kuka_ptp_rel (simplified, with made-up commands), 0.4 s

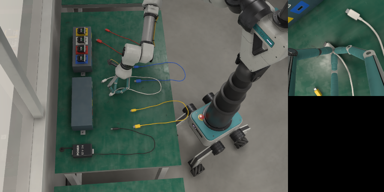R joints 56 61 -84 110 50 -62 -126, 579 -308 17, 31 2 -95, -95 -6 -31, 7, tips 0 -17 196, 6 -1 198, -6 -1 198. Torso joints 422. Base. Camera 941 398 1544, -28 -35 -89, -85 52 6

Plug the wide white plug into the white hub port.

PTP_REL {A1 -0.01, A2 0.36, A3 0.31, A4 1.15, A5 -1.29, A6 -1.00, A7 2.39}
GRIP(15.3)
SET_thumb({thumb_x 0.0, thumb_y 1.0, thumb_z -0.2})
